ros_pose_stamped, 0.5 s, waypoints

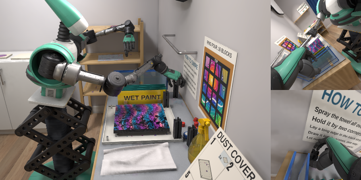R 704 91 96, 22 26 -94, 95 -29 14, 46, tips 15 16 124, 24 77 125, 7 77 126, -10 40 66, -22 39 59. L 401 260 255, -1 -21 -98, 8 97 -22, 14, tips 15 -27 125, 15 -67 125, 6 -43 74, -10 -40 66, -21 -39 60. Base. Camera 415 -1202 613, 2 92 -39, 100 -3 -2
right_pose: {position: {x: 0.7044, y: 0.0913, z: 0.0957}, orientation: {x: -0.786, y: -0.594, z: -0.167, w: 0.039}}
right_gripper: {position: 0.0459}
right_thumb: {thumb_x: 0.0151, thumb_y: 0.0164, thumb_z: 0.1244}
right_index: {index_x: 0.0237, index_y: 0.0773, index_z: 0.1253}
right_middle: {middle_x: 0.0065, middle_y: 0.0772, middle_z: 0.1257}
right_ring: {ring_x: -0.0101, ring_y: 0.0400, ring_z: 0.0660}
right_little: {little_x: -0.0215, little_y: 0.0385, little_z: 0.0590}
left_pose: {position: {x: 0.4010, y: 0.2596, z: 0.2555}, orientation: {x: -0.039, y: -0.993, z: 0.108, w: 0.003}}
left_gripper: {position: 0.0137}
left_thumb: {thumb_x: 0.0154, thumb_y: -0.0266, thumb_z: 0.1247}
left_index: {index_x: 0.0149, index_y: -0.0672, index_z: 0.1251}
left_middle: {middle_x: 0.0063, middle_y: -0.0434, middle_z: 0.0741}
left_ring: {ring_x: -0.0096, ring_y: -0.0401, ring_z: 0.0657}
left_little: {little_x: -0.0210, little_y: -0.0392, little_z: 0.0595}
base: {forward: 0.0000, left: 0.0000, turn_left: 0.000}

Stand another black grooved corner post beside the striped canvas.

right_pose: {position: {x: 0.7044, y: 0.0913, z: 0.0957}, orientation: {x: -0.786, y: -0.595, z: -0.167, w: 0.039}}
right_gripper: {position: 0.0313}
right_thumb: {thumb_x: 0.0152, thumb_y: 0.0239, thumb_z: 0.1245}
right_index: {index_x: 0.0237, index_y: 0.0697, index_z: 0.1253}
right_middle: {middle_x: 0.0065, middle_y: 0.0678, middle_z: 0.1257}
right_ring: {ring_x: -0.0102, ring_y: 0.0399, ring_z: 0.0661}
right_little: {little_x: -0.0210, little_y: 0.0386, little_z: 0.0588}
left_pose: {position: {x: 0.4011, y: 0.2593, z: 0.2555}, orientation: {x: -0.039, y: -0.993, z: 0.108, w: 0.003}}
left_gripper: {position: 0.0136}
left_thumb: {thumb_x: 0.0154, thumb_y: -0.0267, thumb_z: 0.1247}
left_index: {index_x: 0.0147, index_y: -0.0673, index_z: 0.1251}
left_middle: {middle_x: 0.0062, middle_y: -0.0441, middle_z: 0.0732}
left_ring: {ring_x: -0.0096, ring_y: -0.0401, ring_z: 0.0656}
left_little: {little_x: -0.0216, little_y: -0.0393, little_z: 0.0591}
base: {forward: 0.0000, left: -0.0002, turn_left: 0.000}
